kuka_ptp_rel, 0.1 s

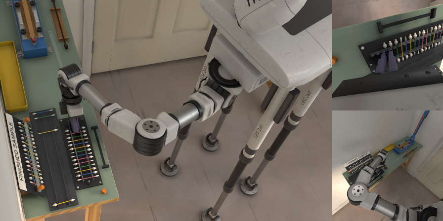R joints -12 102 99 102 87 97 112, 665 -243 825, 12 31 -94, 33 88 34, 8. Torso joints 548. Camera 1195 551 2441, -44 -34 -83, -77 62 15

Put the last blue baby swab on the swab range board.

GRIP(9.7)
